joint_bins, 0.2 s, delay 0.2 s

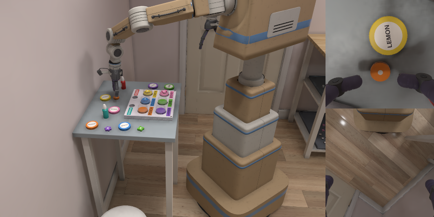R joints 89 -7 -96 76 -84 1 83, 360 -22 938, -2 0 -100, 0 100 0, 126, tips 0 -74 146, 0 74 147. L joints 73 62 -108 57 -55 5 -107, 353 607 809, 3 8 -100, 95 -30 1, 43, tips 0 30 130, 0 -30 130. Torso joints 562. Base. Camera -885 1088 1559, 71 -44 -54, -54 -84 -2

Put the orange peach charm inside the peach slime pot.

128 128 128 128 128 128 128 255 128 128 128 128 128 128 127 127 128 127 128 128 128 88 128 128 128 128 128 128 128 128 128 128
